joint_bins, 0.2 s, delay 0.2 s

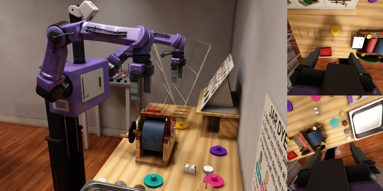R joints 158 7 10 76 138 101 157, 533 -238 384, 0 0 -100, 0 -100 0, 94. L joints 151 47 37 95 -20 -106 62, 495 310 310, 0 0 -100, 0 -100 0, 94. Torso joints 785. Base. Camera 949 -1087 695, -41 85 -32, 90 43 0

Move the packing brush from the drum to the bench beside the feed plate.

134 130 128 134 128 126 129 255 133 130 127 133 128 127 131 255 128 128 128 128
